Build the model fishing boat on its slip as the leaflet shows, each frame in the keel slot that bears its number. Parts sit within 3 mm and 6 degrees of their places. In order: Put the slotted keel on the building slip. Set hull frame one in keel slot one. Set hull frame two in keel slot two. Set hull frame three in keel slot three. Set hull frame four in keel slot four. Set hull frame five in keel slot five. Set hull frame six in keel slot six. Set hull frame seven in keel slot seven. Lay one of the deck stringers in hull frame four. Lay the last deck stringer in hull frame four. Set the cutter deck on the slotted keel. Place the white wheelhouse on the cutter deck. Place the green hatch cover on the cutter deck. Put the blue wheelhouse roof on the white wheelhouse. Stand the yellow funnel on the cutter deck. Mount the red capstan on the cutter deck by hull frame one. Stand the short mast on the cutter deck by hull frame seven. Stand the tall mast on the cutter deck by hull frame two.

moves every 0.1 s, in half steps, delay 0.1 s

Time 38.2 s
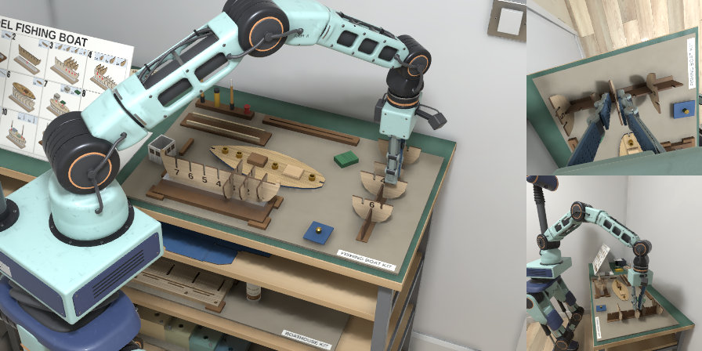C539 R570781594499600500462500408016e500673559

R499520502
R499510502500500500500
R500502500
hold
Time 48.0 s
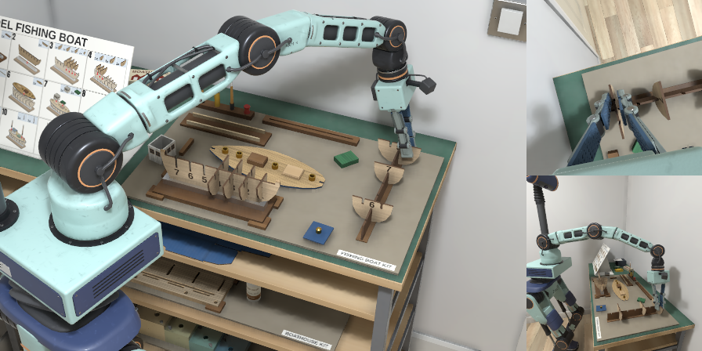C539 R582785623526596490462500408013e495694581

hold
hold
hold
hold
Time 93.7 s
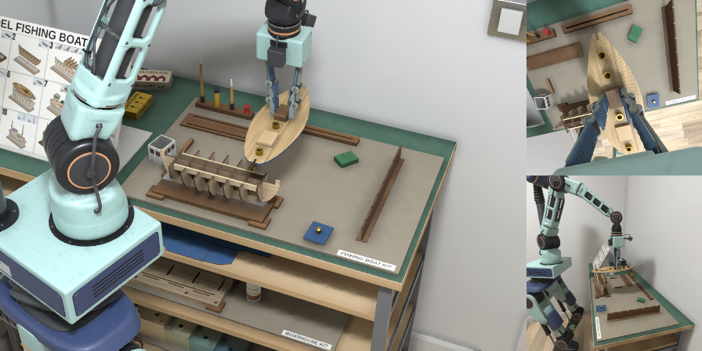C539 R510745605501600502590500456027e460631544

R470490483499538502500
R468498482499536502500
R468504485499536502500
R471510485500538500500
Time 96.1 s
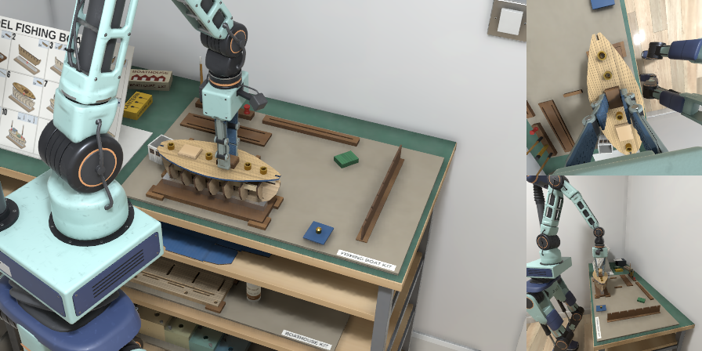C539 R483766591499600500462500407027e449628546

hold
R500504500
R503508500
R503516500500502500500
R500522500
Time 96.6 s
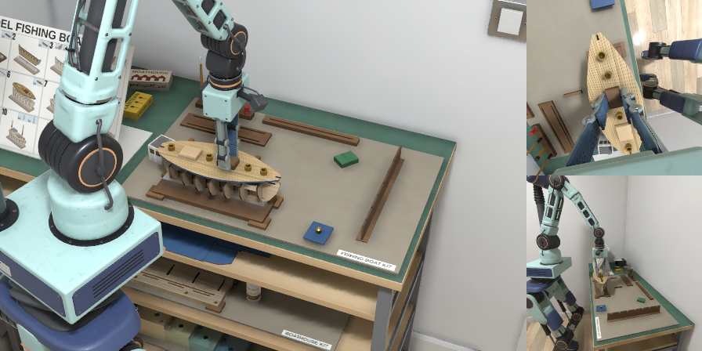C539 R483767591499600500462500407027e450628547

R499522502
R500516500
R500508500
hold
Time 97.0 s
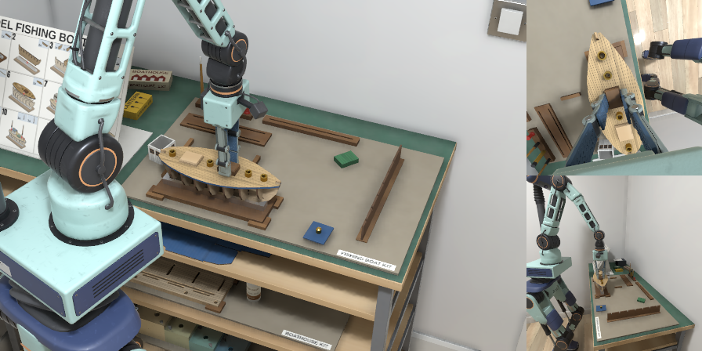C539 R483771591500600500462500408027e452630549

hold
R500504500500500500526
hold
hold
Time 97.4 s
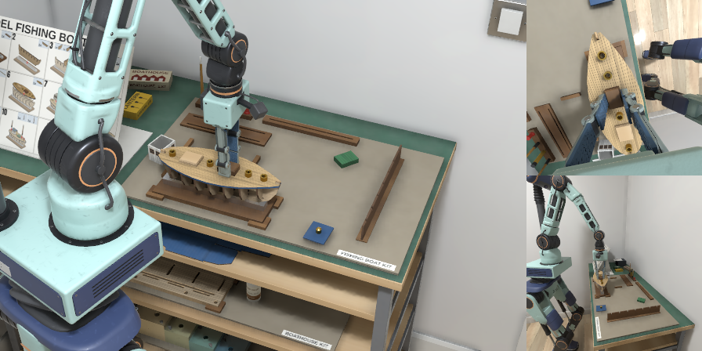C539 R483771591500600500462500408039e453630550

hold
hold
hold
R500490500
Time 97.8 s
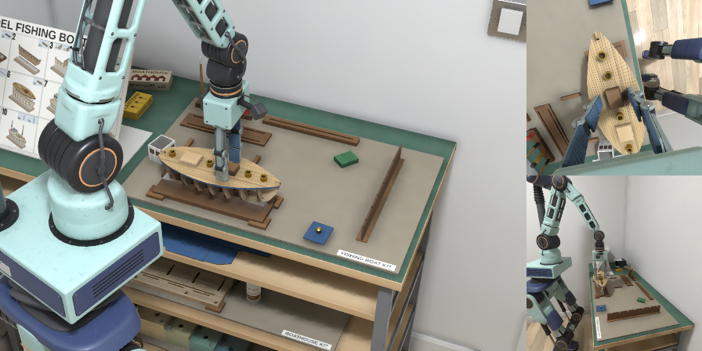C539 R483771591500600500462500408053e453630550

R500474500
R495458503500492500500
R484452513500476500500
R474458526498466499500
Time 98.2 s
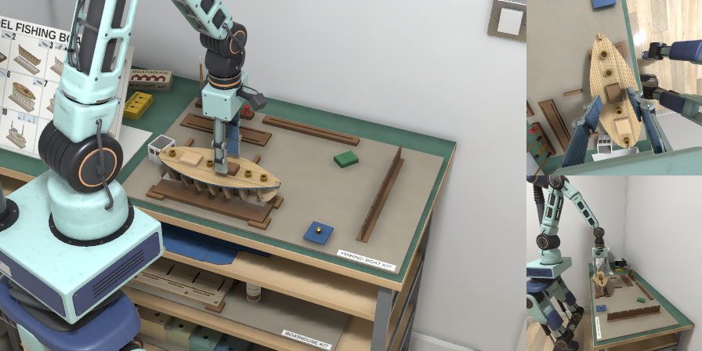C539 R482765591500600500466500406053e449628547

R463476537498462499500
R457492545500462500500
R455502543500464500500
R455508543500464500500
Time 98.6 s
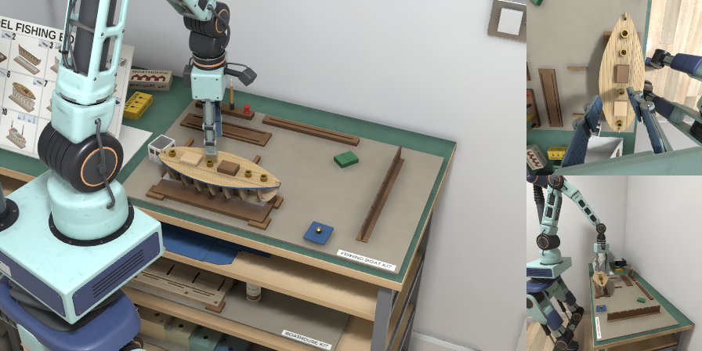C539 R474761600500600500494500400053e445627545

R454510545500462500500
R454512545500462500500e514510524
R455514543502464501500e514512524
R457514545502464501500
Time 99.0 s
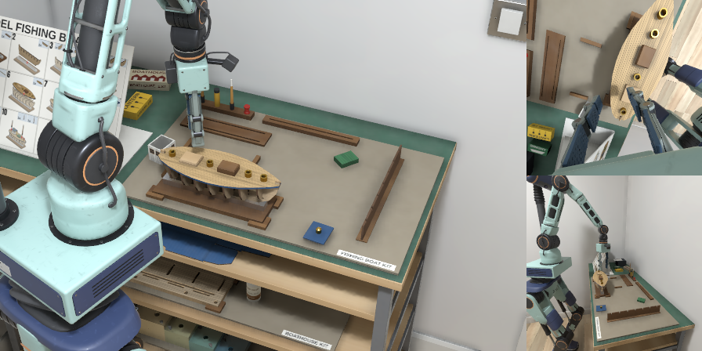C539 R464763609501600500522499402053e446628551

R455512543500462500500
R455512543500462500500
R456516542502464501500
R458520543502464501500
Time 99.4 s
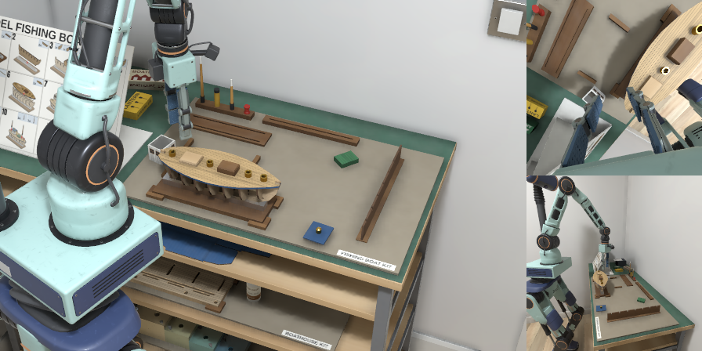C539 R454766620500600500551500414053e448632559

R456522542500464500500
R459528539500462500500
R464538535500462500500
R473544527502466501500
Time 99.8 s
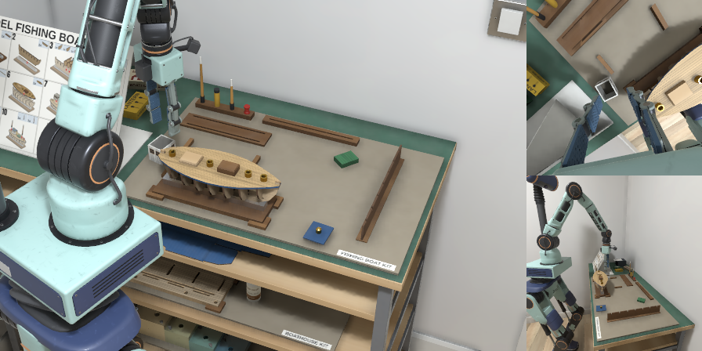C539 R446771627500600499570499429053e449636566

R483548518502470501500
R492538507502480501500
R497518500
R500504500501498498500
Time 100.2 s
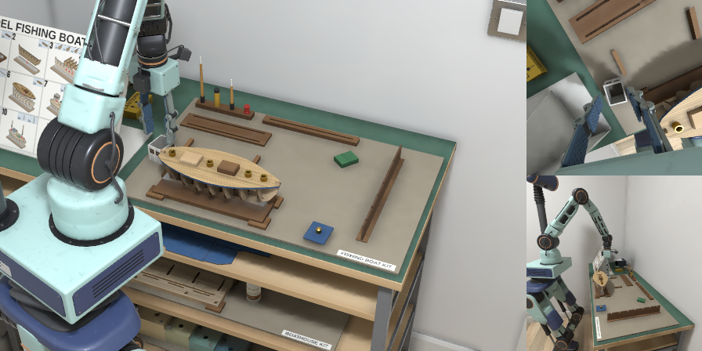C539 R443780630500600500583500444053e452642575

hold
hold
R504508498
R505518497499500502500
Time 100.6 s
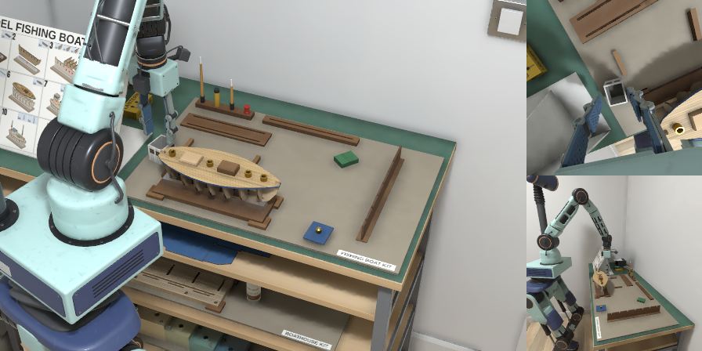C539 R443781630500600500583500444053e451642575

R502528497
R503528500
R500524500
R500518500
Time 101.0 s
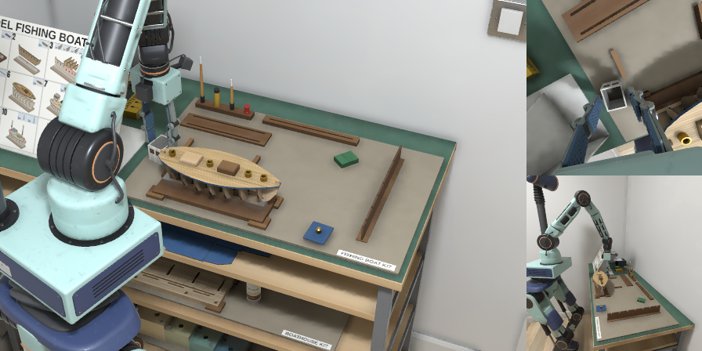C539 R444786630500600499583500444053e452644578

R500512500
hold
hold
hold
R500500500500500500460
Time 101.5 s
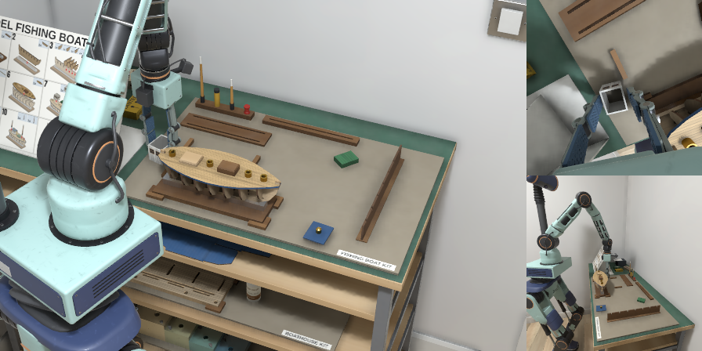C539 R444788630500600500583500444053e452646580

R500500500500500500460
R500500500500500500460
R500500500500500500460
R500500500500500500490
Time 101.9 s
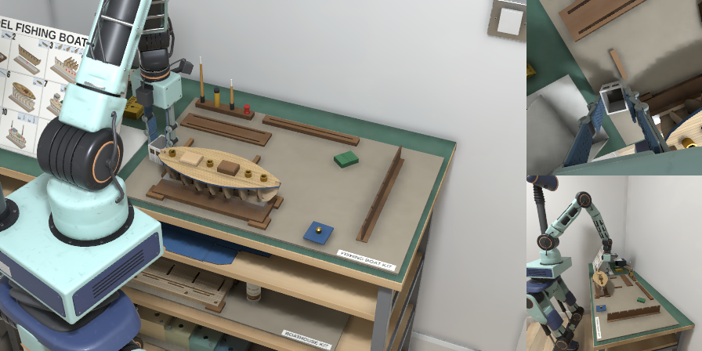C539 R444788630500600500583500444040e452646580

R500500500500500500490
R499494502500500500490
R499482502
R498468499500508500500
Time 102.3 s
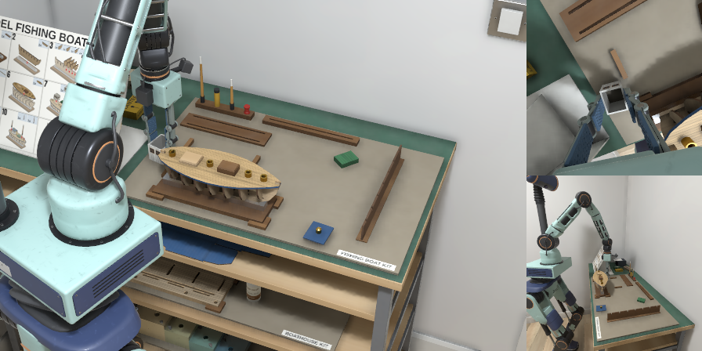C539 R443786630500600500583500444039e452645579

R501456496500524500500
R504448495500534500500e493472464
R506448492499536502500e493472464
R508448486499538502500e487472462
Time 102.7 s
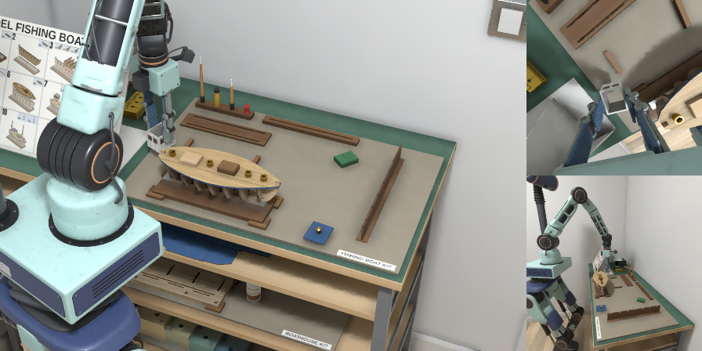C539 R444776629500600500569500427039e450639571

R512450482500538500500
R514454476500536500500
R517458472499536502500
R519460469500538500500
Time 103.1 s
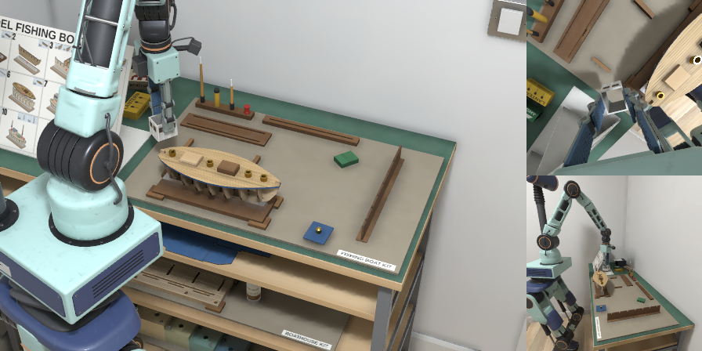C539 R447767625499600500549500413039e447634564

R522464466498538499500
R526470462498536499500
R527474460500536500500
R525478459499536502500
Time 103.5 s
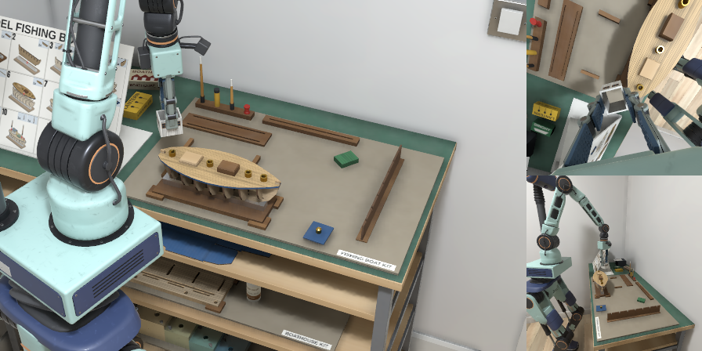C539 R452759616500600500519500402039e442628552

R527480457499538502500
R528484458500538500500
R529488457498536499500
R528496456498536499500
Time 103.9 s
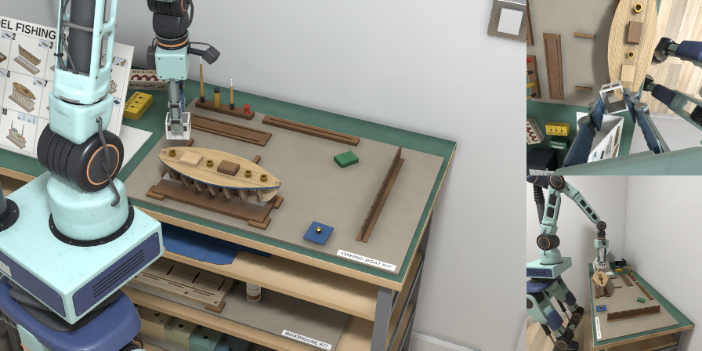C539 R457755608500600501494501400039e440626546

R528508456498538499500
R522520466500536500500
R513534480500530500500
R507534491500522500500
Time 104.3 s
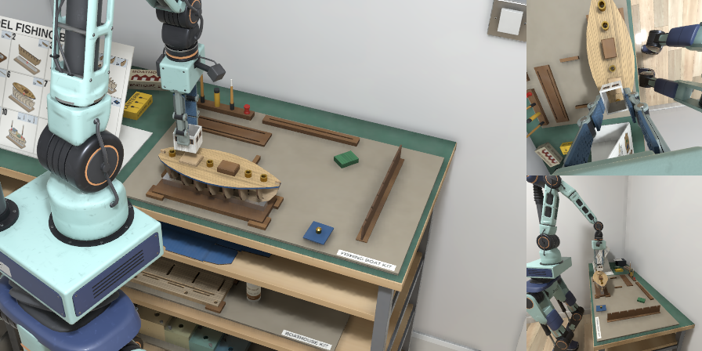C539 R463758600500600500468500405039e438625542

R503518500
hold
hold
hold
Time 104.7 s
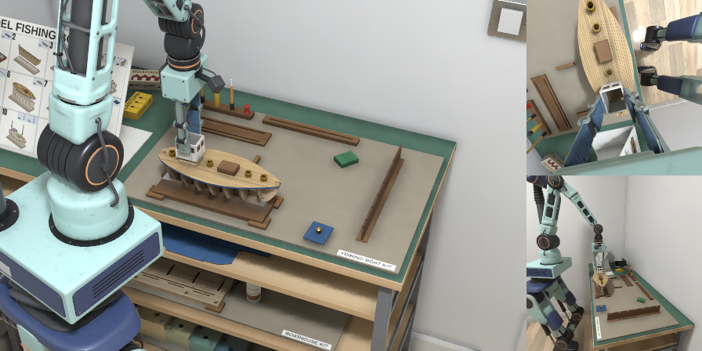C539 R463762599500600500462500408039e440626545

R501502498497500500500
R501506498497502500500
R501512498
R500516500
R500516500
